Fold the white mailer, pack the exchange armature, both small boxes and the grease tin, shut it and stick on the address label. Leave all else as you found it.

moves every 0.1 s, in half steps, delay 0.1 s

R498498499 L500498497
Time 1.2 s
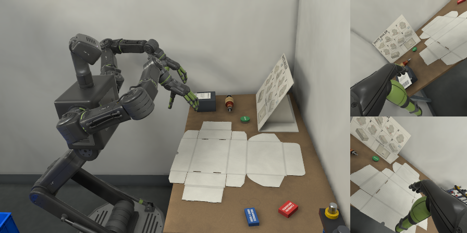C529 R492660565501600500599499483096t515488623i521606624m504606625r487607622l472604602e457618492 L480668655501600500401501516096t515512623i521394624m504394625r487393622l472396602e388625695

B505502499
B516508497
B530516495
L512504502 B540521493
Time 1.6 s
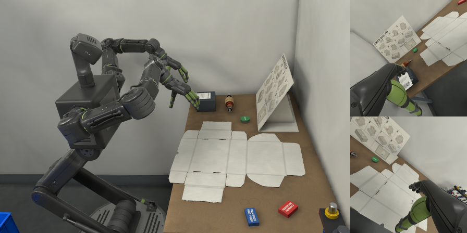C529 R495660565501600501598499483096t515488623i521606624m504606625r487607622l472604602e459618492 L483667656502600500401502517096t515512623i521394624m504394625r487393622l472396602e392625696

B542522492
B536519493
B523512496
hold
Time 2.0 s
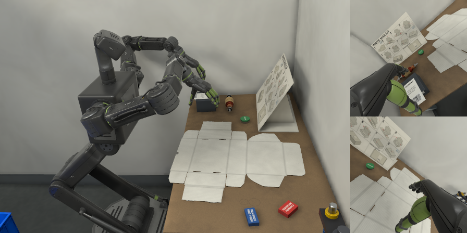C529 R516661570500600500598500481096t515488623i521606624m504606625r487607622l472604602e476618497 L507669660500600499402500519096t515512623i521394624m504394625r487393622l472396602e413625701

hold
hold
R503500500
hold
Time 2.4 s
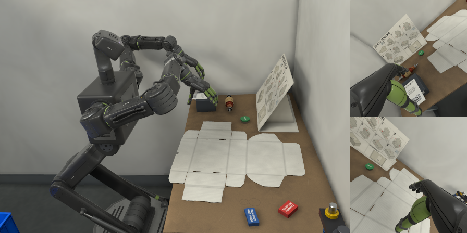C529 R513660569501600501598499481096t515488623i521606624m504606625r487607622l472604602e477618497 L504667659501600500402501519096t515512623i521394624m504394625r487393622l472396602e414624702

hold
hold
hold
hold
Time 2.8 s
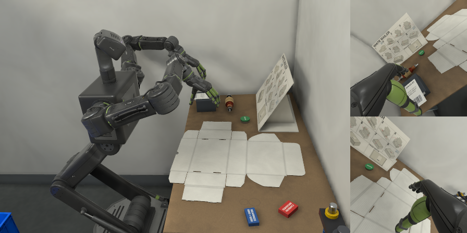C529 R515661569500600500598500481096t515488623i521606624m504606625r487607622l472604602e478618497 L506668660501600500402501519096t515512623i521394624m504394625r487393622l472396602e415625702

hold
L500496500
R501488498e500488503 L501486498e500488500
R500472497e500472503 L500472497e500472500
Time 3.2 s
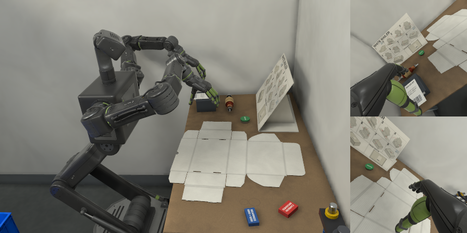C529 R515660569500600500598500481096t515488623i521606624m504606625r487607622l472604602e478618497 L506668660501600500402501519096t515512623i521394624m504394625r487393622l472396602e415625702

R498456499e500460503 L500458497e500462500
R498448499e499454504 L498446499e500460500
R498450499e500456503 L498448499e500460500
R498454499e500458503 L500454497e500458500
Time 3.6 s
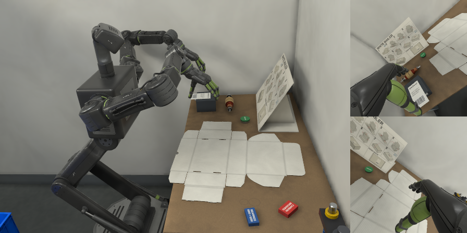C529 R515651569501600500598500481096t515488623i521606624m504606625r487607622l472604602e477610497 L506658660501600500402501519096t515512623i521394624m504394625r487393622l472396602e415617702

R500462497e502462501 L500462497e500460500
R500460497e502460501 L498460499e499460502
R500458497e502458501 L497458497e497458500
R498464499e502460501 L498464496e498456499
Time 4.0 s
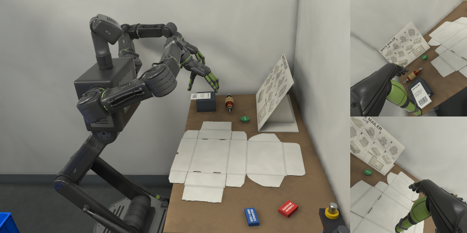C529 R515642569501600500598500481096t515488623i521606624m504606625r487607622l472604602e478601497 L506649660501600500402501519096t515512623i521394624m504394625r487393622l472396602e415609702

R497480497e502474501 L500478497e498468499
hold
hold
hold
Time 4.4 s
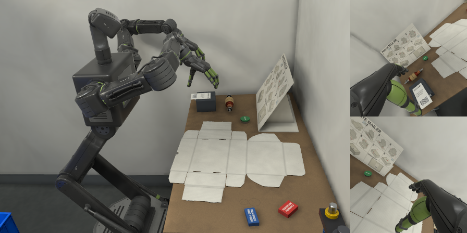C529 R515638569501600500598500481096t515488623i521606624m504606625r487607622l472604602e478596497 L506646660501600500402501519096t515512623i521394624m504394625r487393622l472396602e415602702

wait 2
Lm500501500
Li498500500m500515500r500508501l500501501
Li496500500m500547485r500538496l502520507
Li495500500m501555465r502563471l505552498
